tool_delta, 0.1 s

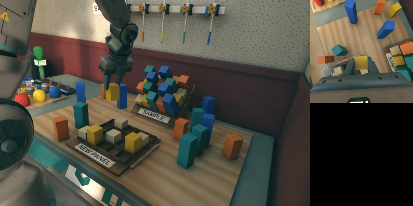R -151 226 698, -25 92 30, 75 -1 66, 37. Base. Camera 408, 3 38 92, 100 -7 0

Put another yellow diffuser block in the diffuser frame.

R474470513507500483485 B500500500
